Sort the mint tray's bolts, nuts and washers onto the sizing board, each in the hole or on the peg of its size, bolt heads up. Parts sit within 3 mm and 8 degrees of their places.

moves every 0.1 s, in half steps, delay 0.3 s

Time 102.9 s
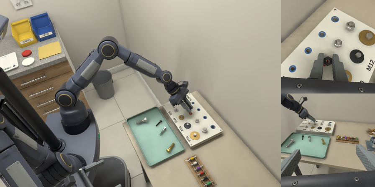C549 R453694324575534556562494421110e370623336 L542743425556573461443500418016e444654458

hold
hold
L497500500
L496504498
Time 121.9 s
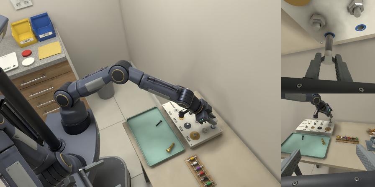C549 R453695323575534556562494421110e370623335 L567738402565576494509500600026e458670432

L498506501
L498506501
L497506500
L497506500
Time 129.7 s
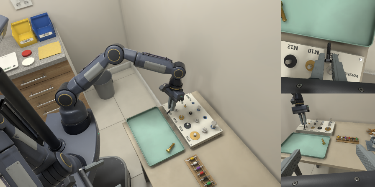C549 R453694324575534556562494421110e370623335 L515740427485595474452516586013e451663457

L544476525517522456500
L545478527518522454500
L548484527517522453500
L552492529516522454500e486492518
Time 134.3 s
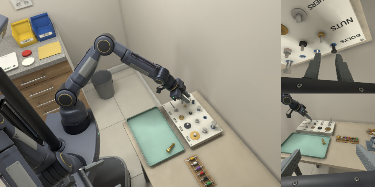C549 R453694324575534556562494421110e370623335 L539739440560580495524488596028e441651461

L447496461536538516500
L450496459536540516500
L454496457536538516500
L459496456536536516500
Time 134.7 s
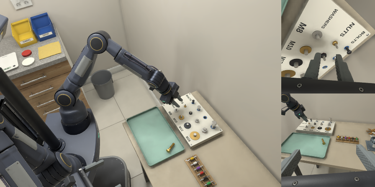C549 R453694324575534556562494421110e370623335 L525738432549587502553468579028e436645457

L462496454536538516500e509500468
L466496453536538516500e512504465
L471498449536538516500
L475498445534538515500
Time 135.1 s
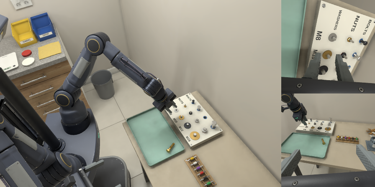C549 R453695324575534556562494421110e370623335 L516737422541591513577459549028e435642451

L479498443534538515500
L481502439537538515500
L485506438537538515500
L490512437534538515500
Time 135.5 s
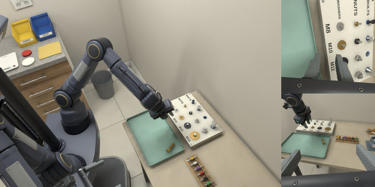C549 R453694323575534556562494421110e370623335 L511737412536590524590459518028e438643442

L491516433536538516500
L493520432537538515500
L495524427534538515500
L496530420534538515500
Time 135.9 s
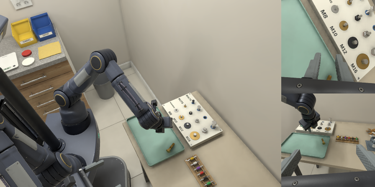C549 R453695323575534556562494421110e370623335 L508739397535585540593473476028e443648427

L499532429529530512500
L499532445519522507500
L499522469508512503500
L497512487504506502500
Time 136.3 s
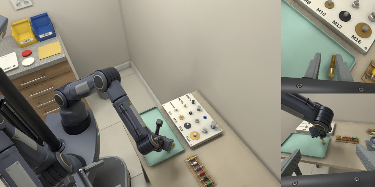C549 R453695323575534556562494421110e370623335 L507745380538577552584494447028e447658409

hold
hold
hold
hold
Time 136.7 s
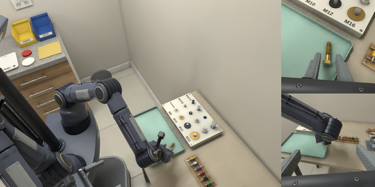C549 R453695323575534556562494421110e370623336 L507749374540574554580501440028e447665400

hold
L500498503
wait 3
L498512504500502500500
L498528504500504500500
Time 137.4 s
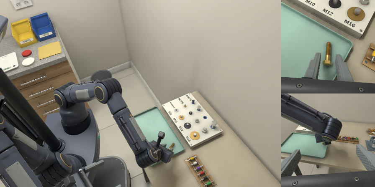C549 R453695323575534556562494421110e370623335 L507749374540574554580500440028e447665400

L500532503
L500528503
L498516501e507512502
hold
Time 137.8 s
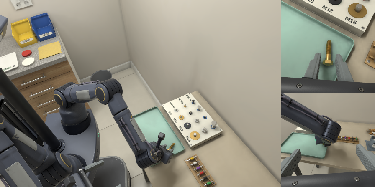C549 R453695323575534556562494421110e370623335 L507752375541574553579501439028e448666399

hold
hold
L497498503499500498472
hold
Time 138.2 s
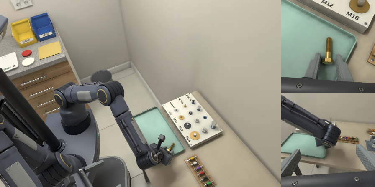C549 R453695323575534556562494421110e370623335 L508756375541574553579500439028e449669399

L498498501500500500500
hold
hold
hold
L501486507497498500500
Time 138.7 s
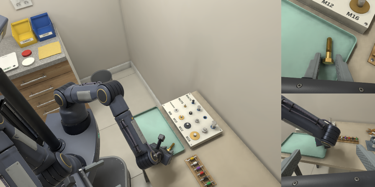C549 R453695323575534556562494421110e370623335 L508756375541574553579500439023e449669399

L502464517495496497500
L506450534486488493500
L511450555475474490500
L516460566467464487500
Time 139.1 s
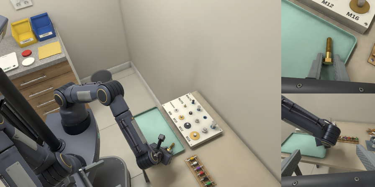C549 R453695323575534556562494421110e370623335 L508755375541574553579500439020e449668400

L518468569461460483500
L517476562461462483500
L518480556464462484500
L521480554464462484500
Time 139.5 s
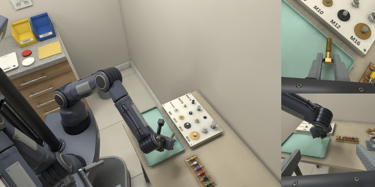C549 R453695323575534556562494421110e370623335 L511745385538580546588484455020e448658412

L522480550464462484500
L524480548461462483500
L526480544461462483500e489488560
L527480540463462485500
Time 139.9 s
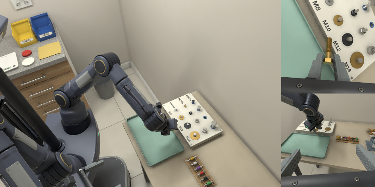C549 R453695323575534556562494421110e370623335 L514741397537586535593467484020e446651427

L530482535464462484500
L535482531463462482500
L539480529463462482500
L541480525461462483500
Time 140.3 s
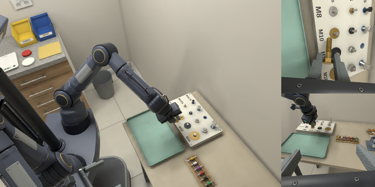C549 R453695324575534556562494421110e370623335 L521737407540590519586456527020e443648439

L545482521461462483500
L547486517464462484500
L550488514464462484500
L556492512463462482500
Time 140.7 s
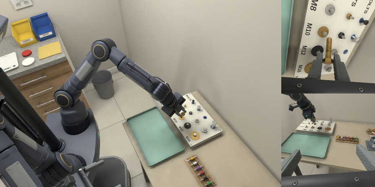C549 R453694323575534556562494421110e370623335 L530733413547588507567459562020e442648446

L560498511463462482500
L565508507464462484500
L569520506464464484500
L559528504470470487500
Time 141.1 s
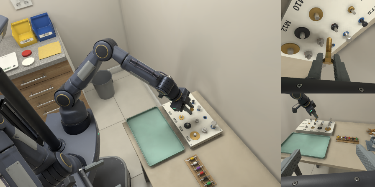C549 R453694324575534556562494421110e370623335 L541731417557582498541474587020e444650448

L546532504478478490500
L528522502489488494500
L510510499
hold
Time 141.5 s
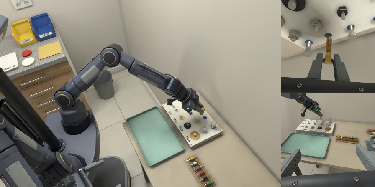C549 R453695324575534556562494421110e370623336 L556736418566574494514495599020e450658446

hold
hold
hold
hold
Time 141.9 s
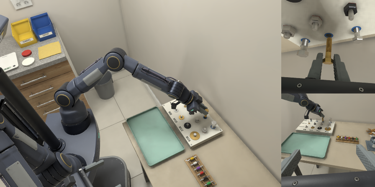C549 R453694324575534556562494421110e370623336 L560739418569572494509500600020e453661444

hold
L499498498499500498500
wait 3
L496500501
L496502501
L497504500
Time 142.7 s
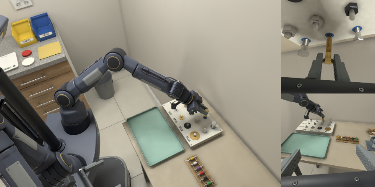C549 R453695324575534556562494421110e370623335 L560739418569572494509500600020e453661443

L497508500
L497508500
L497508500
L497508500
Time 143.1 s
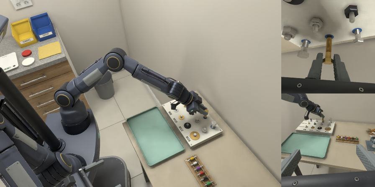C549 R453694324575534556562494421110e370623335 L559740418569572494509500600020e453661443

L498510501
L498508501
L498508501
L497508500
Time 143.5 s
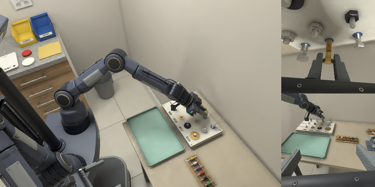C549 R453694324575534556562494421110e370623336 L559742418569572494509500600020e453662443

L497508500
L497506500
L498506501
L498506501
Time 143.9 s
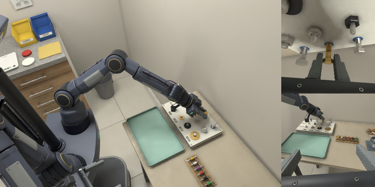C549 R453695324575534556562494421110e370623336 L559745418569572494509500600020e454663442

hold
hold
L497498500
hold
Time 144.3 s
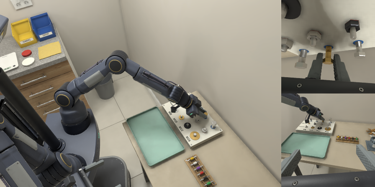C549 R453695324575534556562494421110e370623336 L559746418569572494509500600020e454664442

L497498500500500500512
hold
hold
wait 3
L496484501
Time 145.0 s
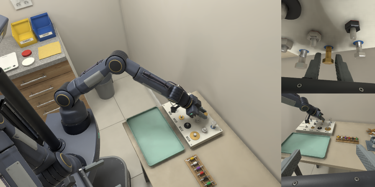C549 R453694324575534556562494421110e370623335 L559746418569572494509500600032e454664441

L490460501
L473438503e472458517
L447428504e452436518
L426426507e437422516
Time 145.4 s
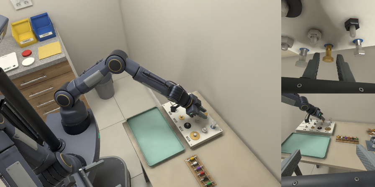C549 R453695324575534556562494421110e370623335 L559744418569572494509500600032e454663442

L416430507
L414434509
L416438507
L424442508
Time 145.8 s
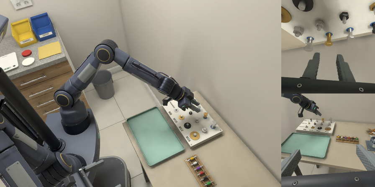C549 R453694324575534556562494421110e370623335 L547729419569572494509500600032e444650445

L439454506
L461472505
L482488500
hold
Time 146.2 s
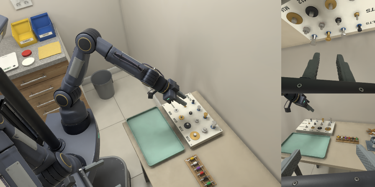C549 R453694324575534556562494421110e370623335 L530716420570572494509500600032e428636448

L497500500
hold
hold
hold
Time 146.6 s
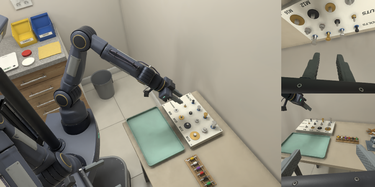C549 R453695324575534556562494421110e370623335 L527714421569572494509500600032e423633449

hold
hold
hold
hold
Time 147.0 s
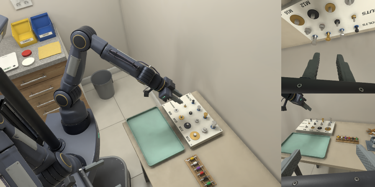C549 R453694324575534556562494421110e370623335 L527714421569572494509500600032e423633449

hold
hold
hold
hold
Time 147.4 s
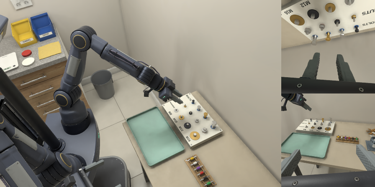C549 R453694324575534556562494421110e370623335 L527714421569572494509500600032e423633449

done
